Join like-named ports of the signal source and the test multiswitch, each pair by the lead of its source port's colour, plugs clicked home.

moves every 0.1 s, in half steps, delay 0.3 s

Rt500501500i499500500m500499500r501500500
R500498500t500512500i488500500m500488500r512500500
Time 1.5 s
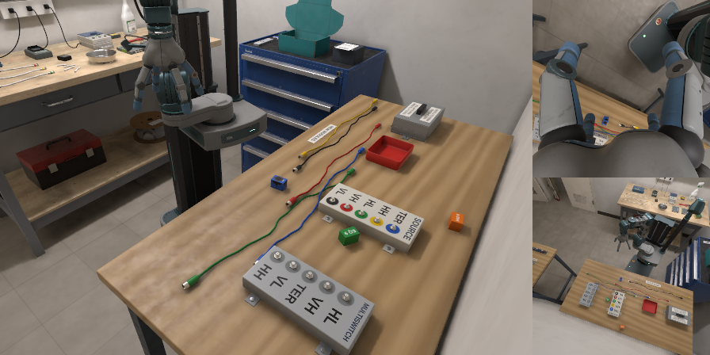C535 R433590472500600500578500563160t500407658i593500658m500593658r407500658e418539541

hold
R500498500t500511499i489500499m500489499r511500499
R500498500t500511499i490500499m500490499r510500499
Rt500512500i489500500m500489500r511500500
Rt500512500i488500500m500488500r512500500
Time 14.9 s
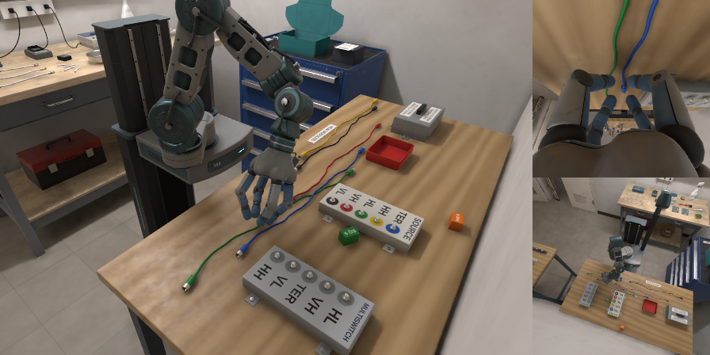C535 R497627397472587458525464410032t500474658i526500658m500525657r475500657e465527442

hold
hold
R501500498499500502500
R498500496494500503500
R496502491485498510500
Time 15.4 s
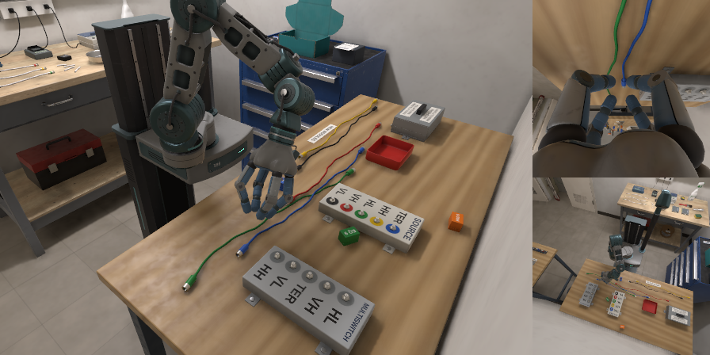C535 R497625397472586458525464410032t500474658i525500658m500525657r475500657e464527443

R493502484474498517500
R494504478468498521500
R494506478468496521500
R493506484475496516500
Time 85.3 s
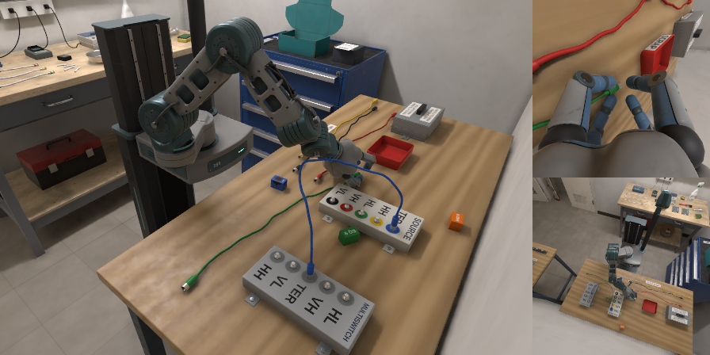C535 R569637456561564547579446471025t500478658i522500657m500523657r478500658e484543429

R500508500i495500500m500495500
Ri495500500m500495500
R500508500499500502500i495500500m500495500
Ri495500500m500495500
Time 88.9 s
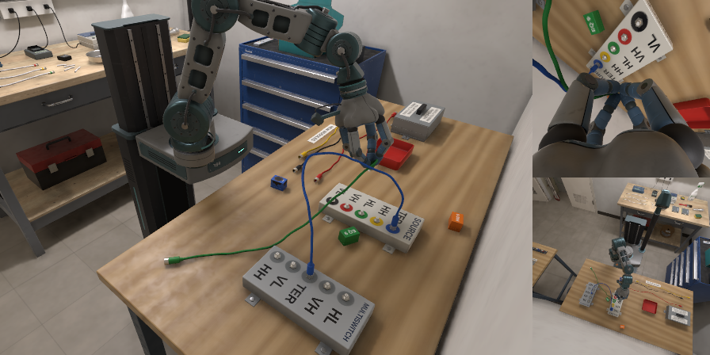C535 R563606419522592468563512577004t500485654i507500657m500508657r485500654e481529448

R508572502458564517500
R489566482466552508500
R479548465476532502500e550536513
R475526456488514500500e509502489
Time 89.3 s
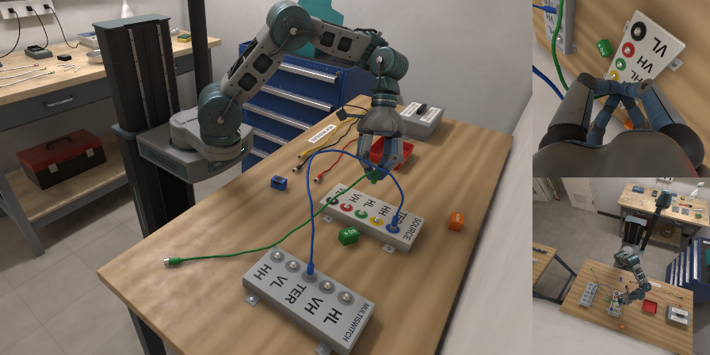C535 R567617419483581444581543539004t500485654i507500657m500508657r485500654e519544464

R480508466
R487502479
R494500490t500528481i456500456m500456456r540500465
Rt500523485i461500464m500461464r535500472
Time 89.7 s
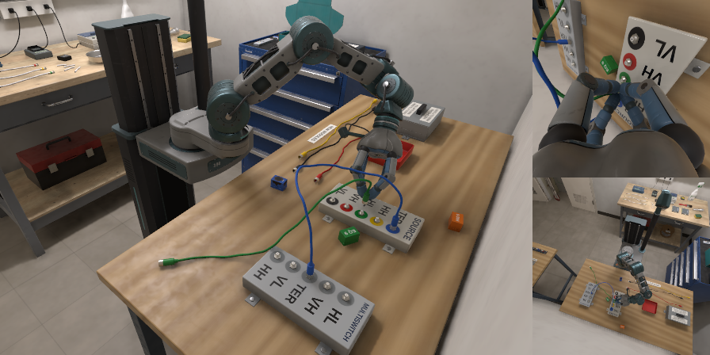C535 R562624411474575439585547522004t500485654i507500657m500508657r485500654e525548463

Rt500519489i467500473m500467473r529500480
R498500499t500514494i474500481m500474481r522500487
Rt500514493r521500487
hold
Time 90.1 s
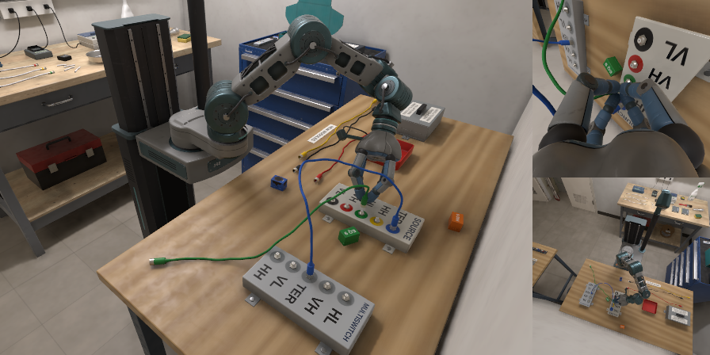C535 R562624410474575439585547522005t500485654i508500657m500508657r485500654e524547463

hold
hold
hold
hold
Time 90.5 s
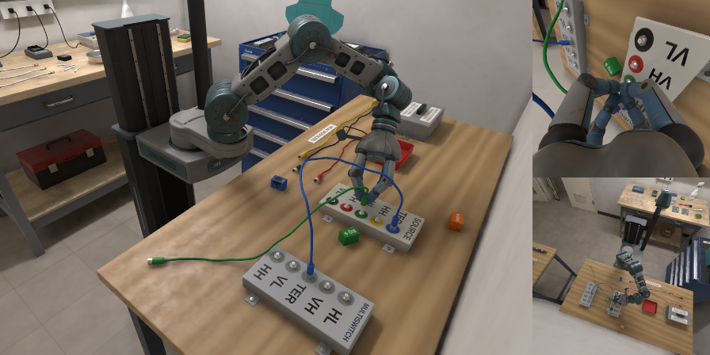C535 R561624410474575439585547522005t500485655i508500657m500509657r485500655e524547462

hold
hold
hold
hold
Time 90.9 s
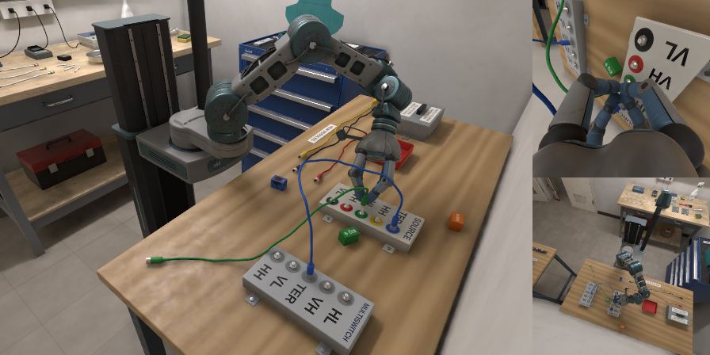C535 R561624410474575439585547522005t500485655i508500657m500509657r485500655e524547462

hold
hold
hold
hold
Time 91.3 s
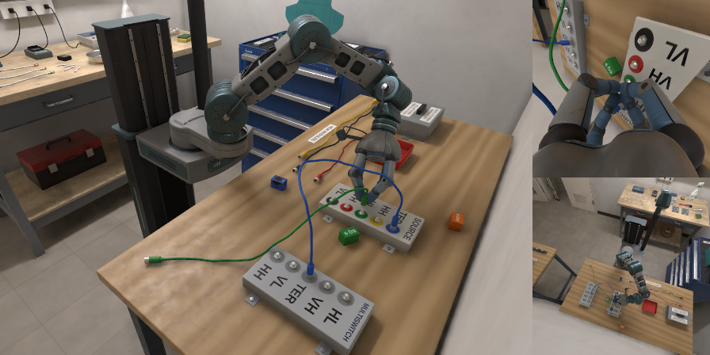C535 R561624410474575439585547522005t500485655i508500657m500509657r485500655e524547462

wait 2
R500506500492502502500
R501518498477504503500
R503526499476502505500
R501528498t500515491i471500478m500470478r525500484
R498524496t500514493i474500481m500473481r522500487
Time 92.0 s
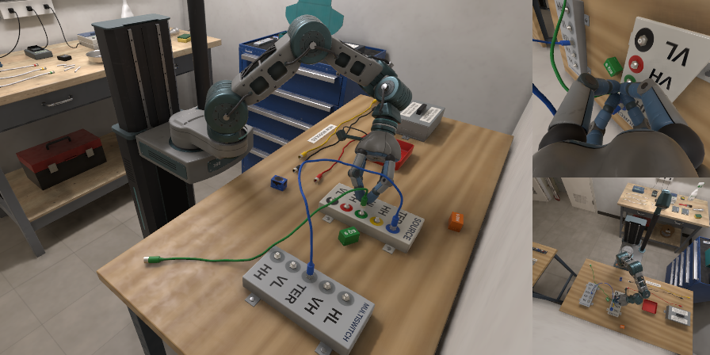C535 R561625409473572437585549519005t500485655i508500657m500509657r485500655e527550465

R499520497
R501518498500500500500t500517490i469500475m500468475r527500482
R501516498t500521486i464500469m500463469r532500476
R499516497t500524483i460500463m500459463r536500471
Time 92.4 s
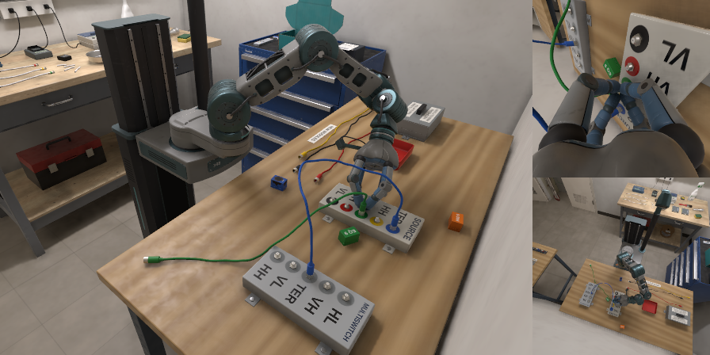C535 R561629409471566431585552514005t500485655i508500657m500509657r485500655e530553466

R500518496t500527481i457500458m500456457r540500466
R500520496t500530477i454500451m500453450r544500460
Rt500532476i452500448m500452447r545500457
R500520496
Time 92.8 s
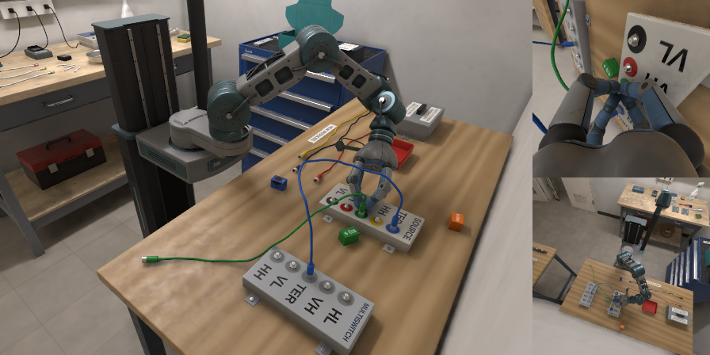C535 R561630409471565430585552513004t500485655i508500657m500508657r485500655e530554467

Ri453500448
hold
hold
hold
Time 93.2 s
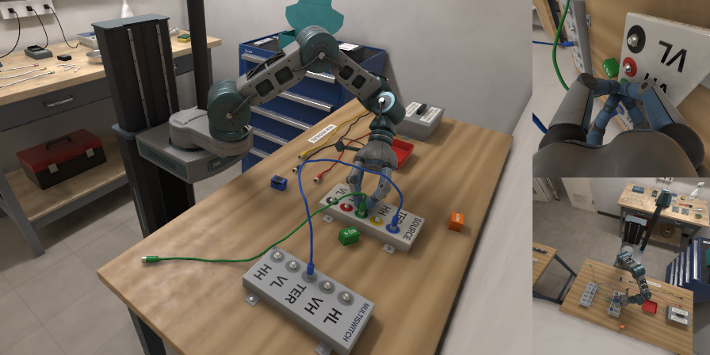C535 R561630409471564429585552513004t500485654i507500656m500508657r485500655e531554467

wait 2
R500510496t500530478i455500452m500454452r543500460
R503500499t500518488i471500474m500470473r529500478
R508492514t500500499i501500495m500500495r504500497
R516482532t500490503i517500501m500517501r490500503e508486526
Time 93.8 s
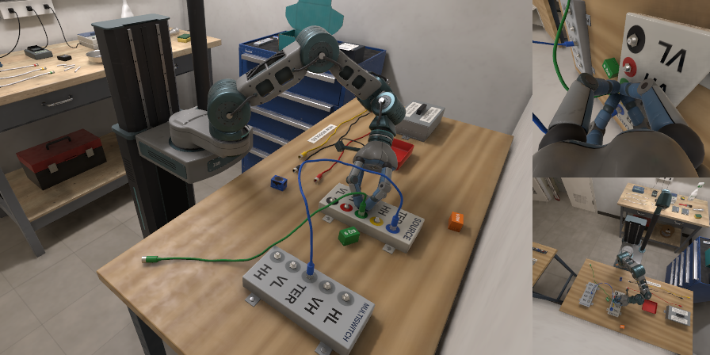C535 R561630409471564429585552513004t500485654i507500656m500508657r485500655e531554467

R521470549t500489503i517500502r488500503e516482541
R522466554e516482548
R517472539t500497501m500506501r495500501e514488540
R510480527e511492529
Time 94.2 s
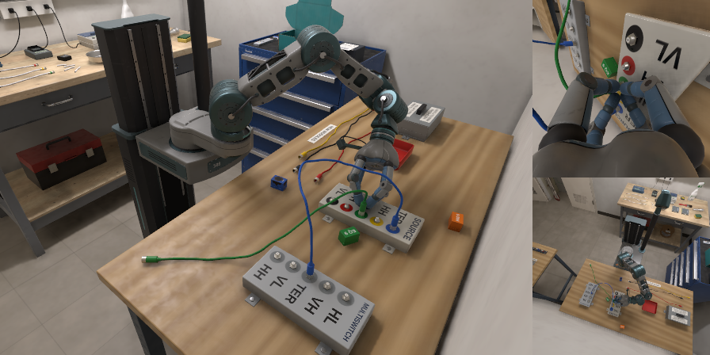C535 R563628413471566431584552514018t500479656i516500655m500516656r482500655e532552471

R504490514e507496516
R501496503
hold
hold
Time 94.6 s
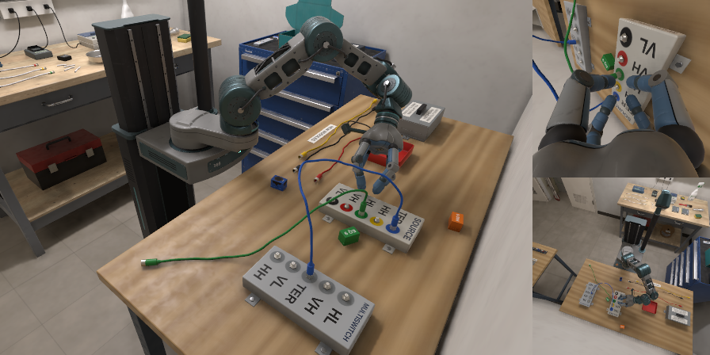C535 R567622421471566431584552514032t500474658i525500657m500525658r474500657e534550478

hold
hold
R500500500
hold
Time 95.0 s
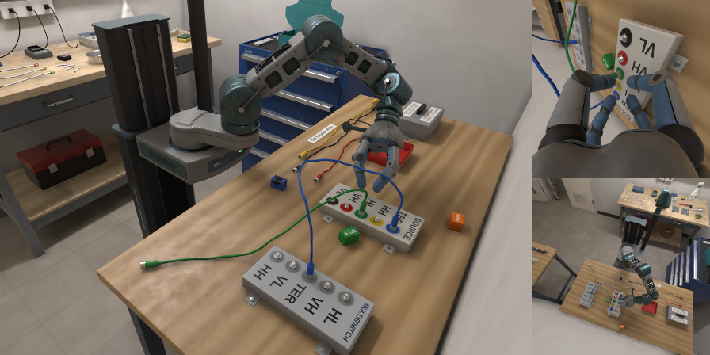C535 R567622421471566431584552514032t500474658i526500657m500526658r474500657e534550478

hold
R500490500
R496478500498502499500
R479462500498510496500e488474509
R457454499496520491500e478460510
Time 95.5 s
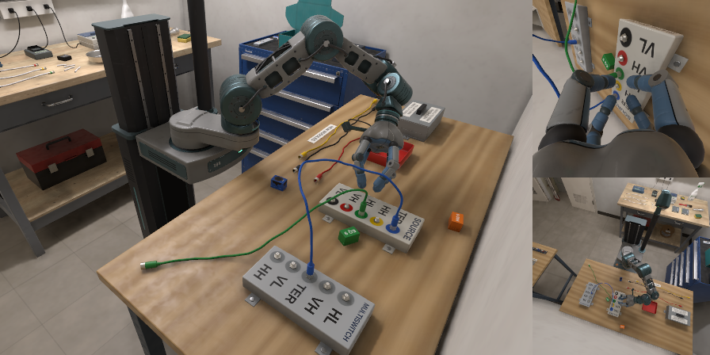C535 R567621421471566431584552514032t500474658i526500657m500526658r474500657e534550478

R423464498491534483500e461448508
R392484496486546476500
R373496492483556474500
R365498487481560473500
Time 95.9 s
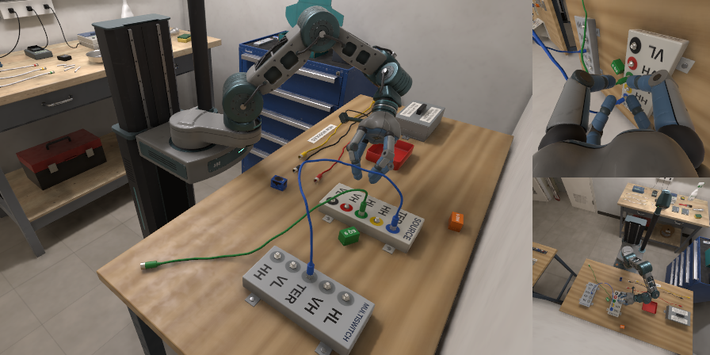C535 R558613421466566433589546500032t500474658i526500657m500526658r474500657e529542479

R363500482481562473500
R362500477478562474500
R364500469477562475500
R365500462476562477500
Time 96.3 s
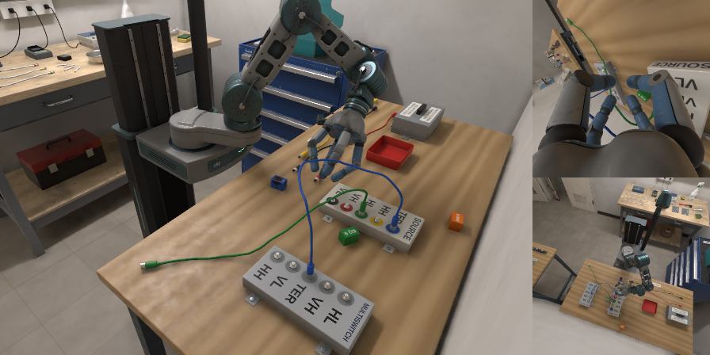C535 R530613418453565440588525459032t500474658i526500657m500526658r474500657e515532475

R367500454473562478500
R371500447472562480500
R376502439471560481500
R378502431470560483500
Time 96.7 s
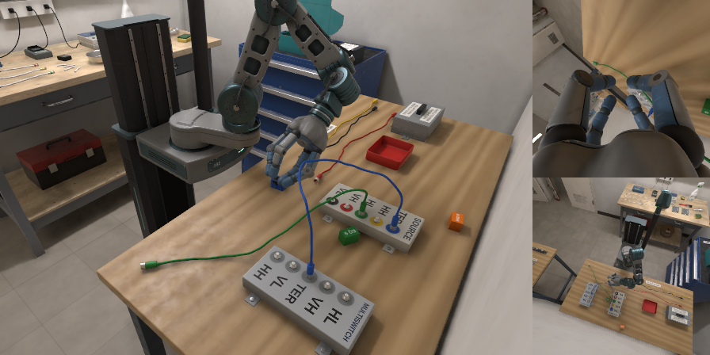C535 R501613411441565452563500422032t500474658i526500657m500526658r474500657e502527467

R383500422469560485500
R390502414468560484500
R399512406466558487500
R408524399466556490500
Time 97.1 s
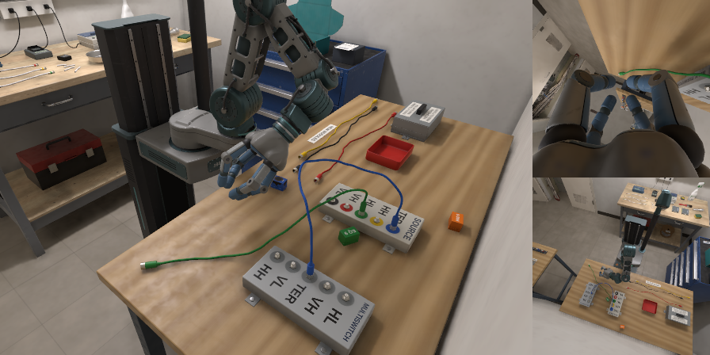C535 R476613397431565467522476406032t500474658i526500657m500526658r474500657e494526455

R424542404470550492500
R441558418475542495500
R464554445483526497500
R485538471489512499500
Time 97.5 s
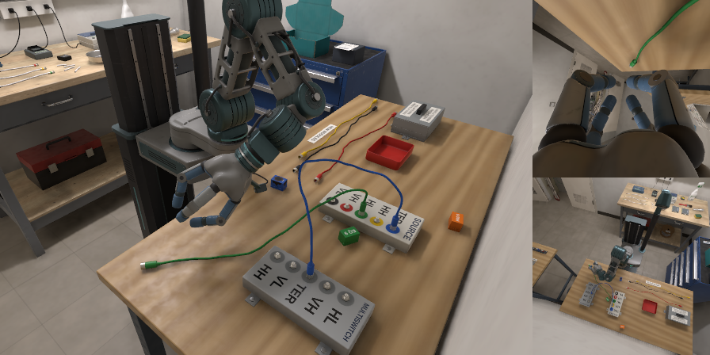C535 R456618378426565482481454413032t500474658i526500657m500526658r474500657e491531434

R497520489
hold
hold
hold
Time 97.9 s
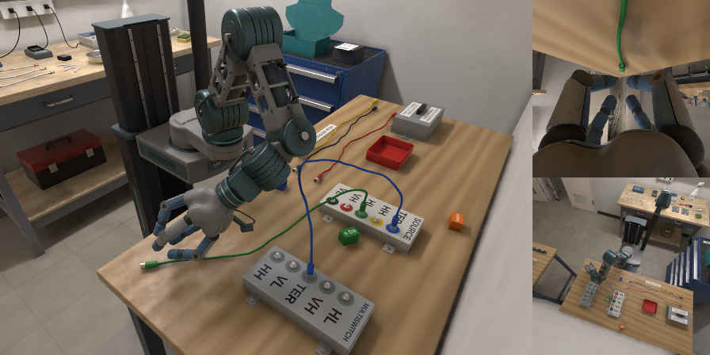C535 R451626371424564487469447421032t500474658i526500657m500526658r474500657e492537422

hold
hold
hold
hold
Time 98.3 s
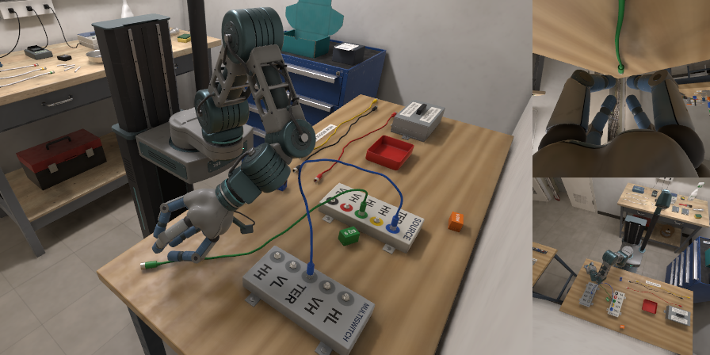C535 R451627371425564486470447420032t500474658i526500657m500526658r474500657e492537422

R503500499
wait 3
R479516497498502499500
R459530495497502498500
R451538493497500498500
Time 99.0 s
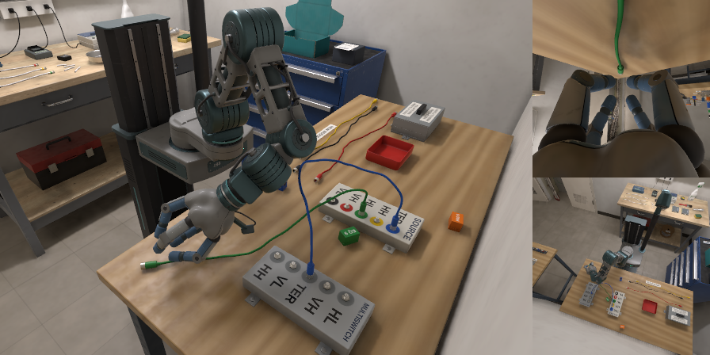C535 R451627370425564486470447420032t500474658i526500657m500526658r474500657e492537422

R457536494
R472528496
R485520498
R494508499
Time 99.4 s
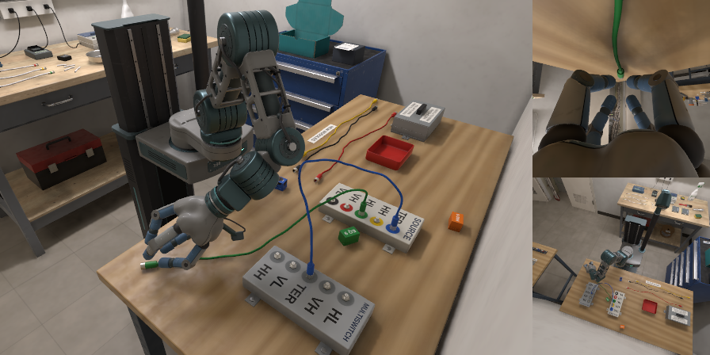C535 R444633369425565486469446422032t500474658i526500657m500526658r474500657e489538417

R498502499
hold
hold
hold
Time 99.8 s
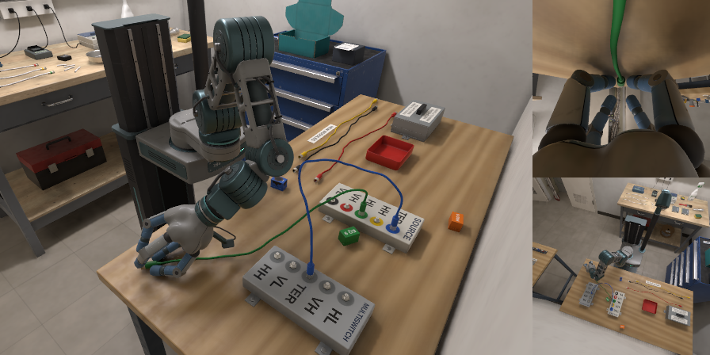C535 R441636369425565485469446422032t500474658i526500657m500526658r474500657e488539415

R500502500t500505500i496500500m500495500r504500500
R500506500
R500508500t500505500i496500500m500495500r504500500
R500508500t500505500i496500500m500495500r505500500
R500508500t500499500i501500500m500495500
R500508500500500500500m500495500r505500500
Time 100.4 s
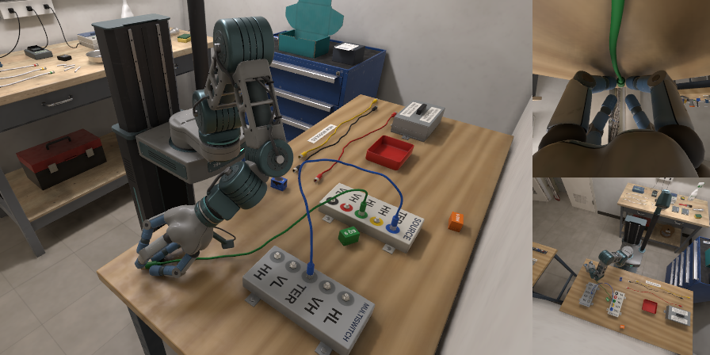C535 R441637369425565485469446422024t500479657i522500657m500522658r477500657e488540415

Rt500498500m500495500r505500500
R500508500m500495500r505500500
Ri503500501m500494500r505500500
Rm500494500r505500500
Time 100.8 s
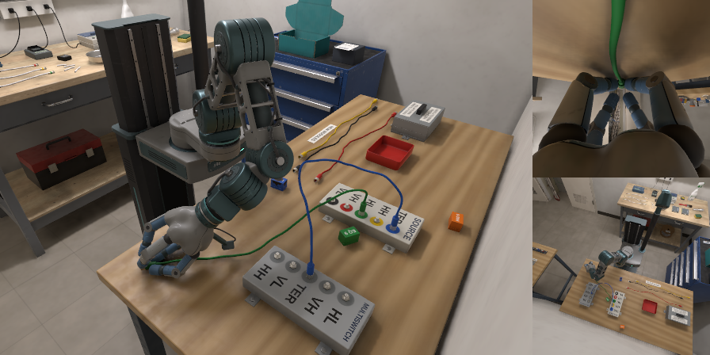C535 R441637369425564485469445422017t500480657i521500656m500516658r482500657e489540415

Rm500494500r505500500
R500508500m500494500r505500500
Rm500495499r506500500
Rt500505498i493500497m500487492r512500493
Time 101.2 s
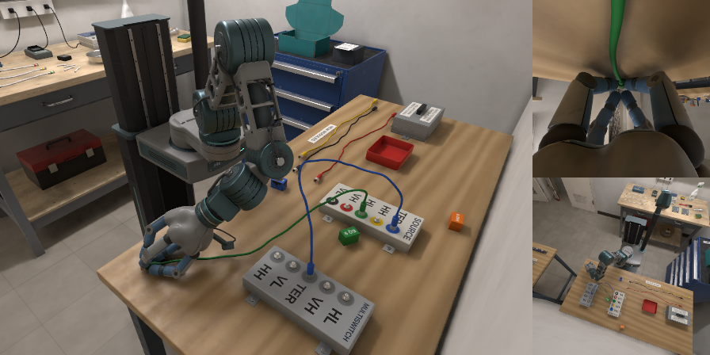C535 R441637369425564485469445422011t500480657i521500656m500511658r487500658e489540415

Rt500520489i471500483m500466474r533500475
Rt500532478i455500464m500452451r547500453
Rt500534474i453500457m500450444r550500446
R500500500
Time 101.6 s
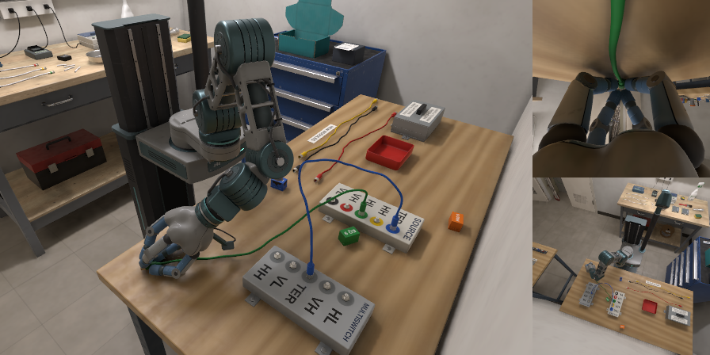C535 R441637369425564485469446422008t500481656i520500656m500508658r490500658e489540414

R500494500
R506472497496500495500t500530478m500452446
R520440493488500489500t500528479i458500463m500453450r547500450
R539412488476502477500t500524484i463500471m500457459r543500460
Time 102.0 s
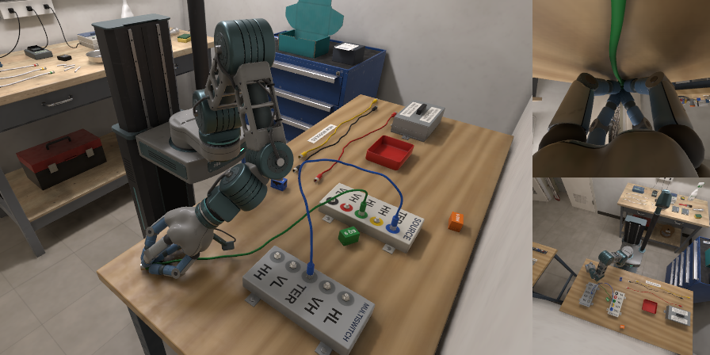C535 R441637369425564485469446422001t500486654i516500654m500506657r491500657e488540415

R561400482462504465500t500521487i468500476m500461465r539500466
R579400474452508454500
R588406470449512448500t500524484i463500471m500457459r543500460
R592428467452516443500t500527480i459500465m500454452r546500453
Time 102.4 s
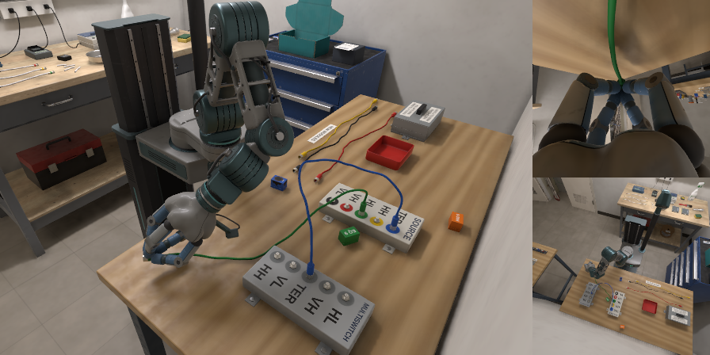C535 R447624367433571477461441429002t500485654i516500654m500506657r491500657e482529431

R592456467456520440500t500530477i456500460m500451446r549500447
R593480466466522435500
R593494466479522428500
R591500462499512426500m500452446
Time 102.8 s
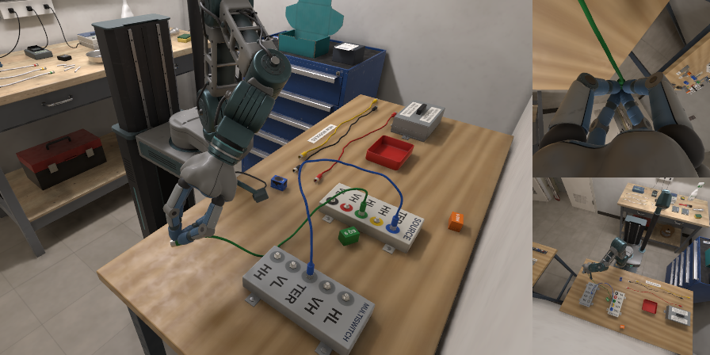C535 R466607360459580456432441456001t500485654i516500654m500506657r491500657e476524449

R592502460516496427500
R590502459529476433500
R590502459534460441500
R590504459534446448500
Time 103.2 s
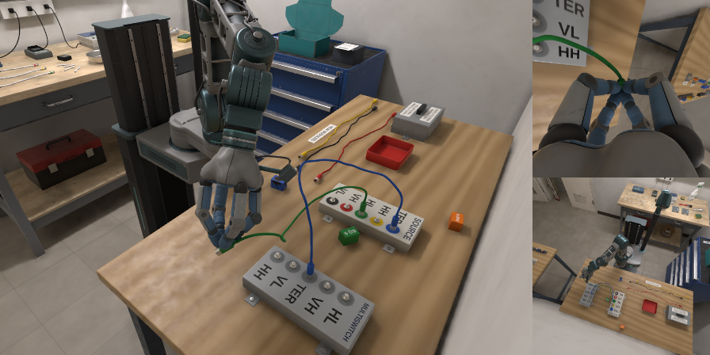C535 R487605352495587450407479471001t500485654i516500654m500506657r491500657e470524448

R590508459529440452500
R585528463523440456500
R580558469517444462500
R573582484512454467500
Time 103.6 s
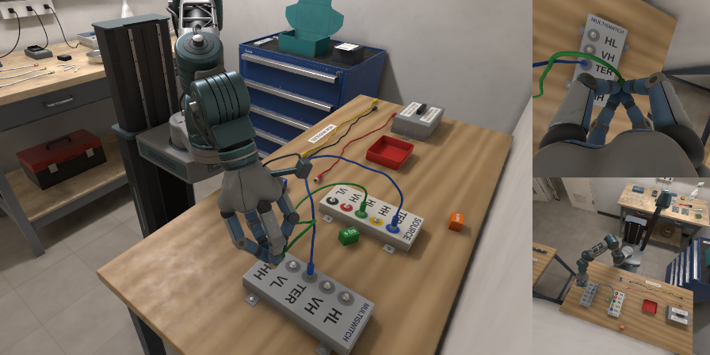C535 R508605345541588477419523446001t500485654i516500654m500506657r491500657e462530420

R568590502506470478500
R559572517502486488500
R552540525
R537518521
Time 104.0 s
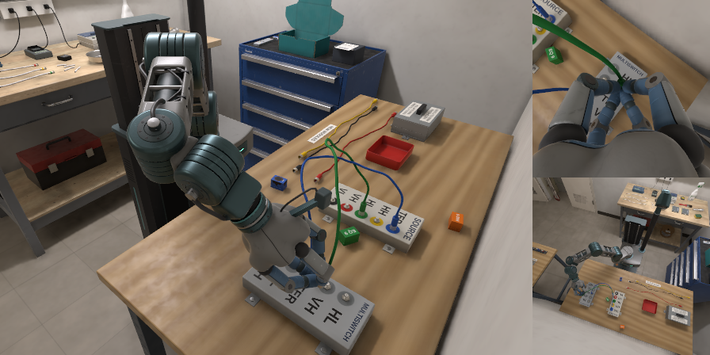C535 R524616341563577505451546426001t500485654i516500654m500506657r491500657e461550394

R521504512
R509502505t500526482i460500467m500455455r546500455
Rt500522486i466500475m500460464r541500464
Rt500521487i467500476m500462466r539500466
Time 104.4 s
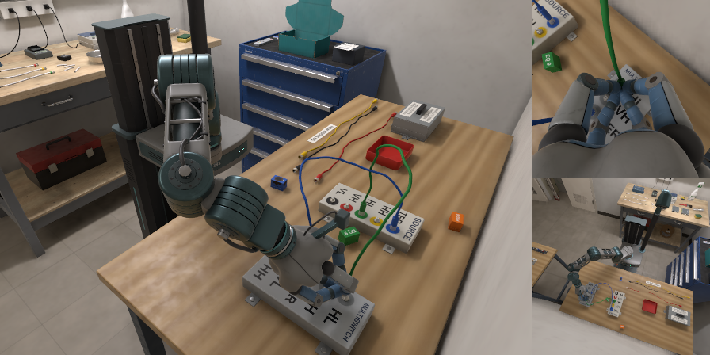C535 R534624345566575508455548424001t500485654i516500654m500506657r491500657e466550395

hold
R500500500
hold
hold
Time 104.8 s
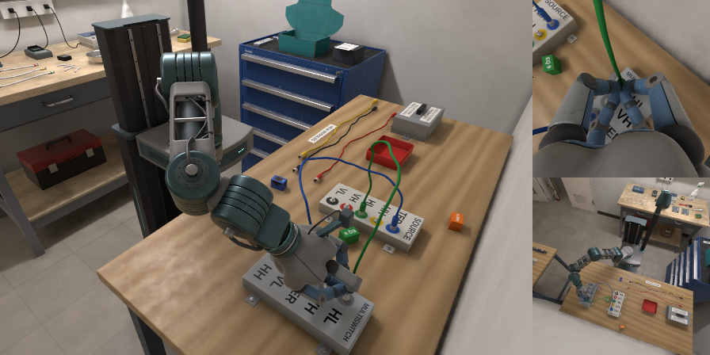C535 R535624345566575508455548425001t500485654i516500654m500506657r490500657e466550395

hold
hold
hold
hold
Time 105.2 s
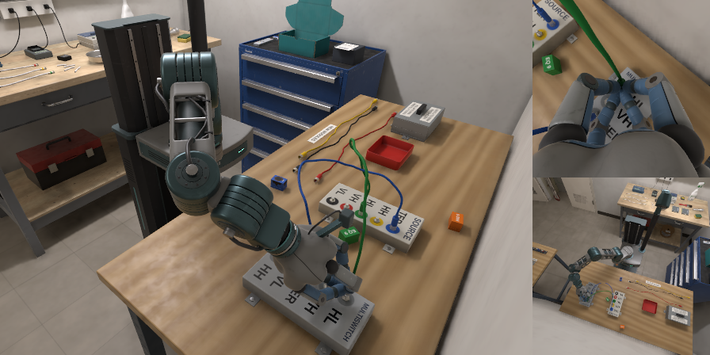C535 R535624345566575508455548425001t500485654i516500654m500506657r490500657e466550395

hold
hold
hold
hold
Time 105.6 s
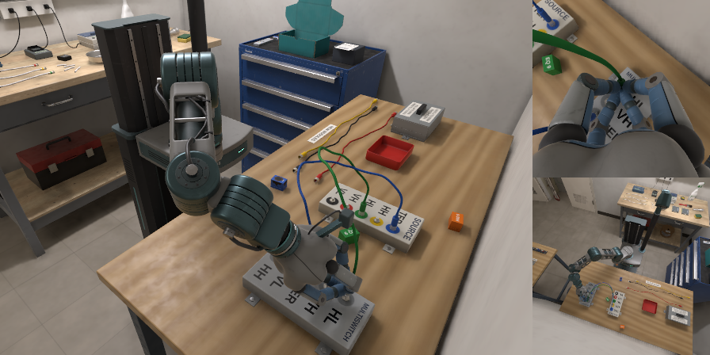C535 R535624345566575508455548425001t500485654i516500654m500506657r490500657e466550395

hold
R502502501501500498500
R502512504502500497500
R502522504504500498500
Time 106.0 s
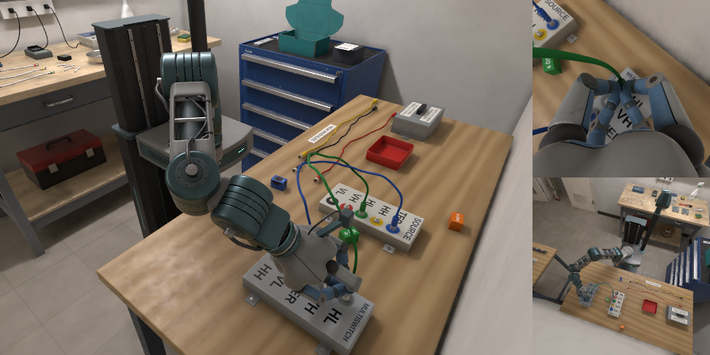C535 R535624345566575508455548425001t500485654i516500654m500506657r490500657e466550395

R501526503
R502524501
R502520501t500522486i466500475m500460464r541500464
R500520500t500525482i462500469m500457457r545500457
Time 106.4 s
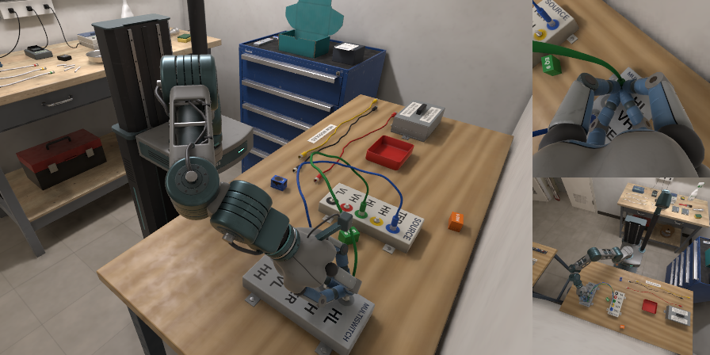C535 R535627346567574509456550425001t500485654i516500654m500506657r490500657e466552394

R500520500t500528479i458500463m500453450r548500451
R500522500t500530477i456500459m500452446r549500446
R503520499
R503522499
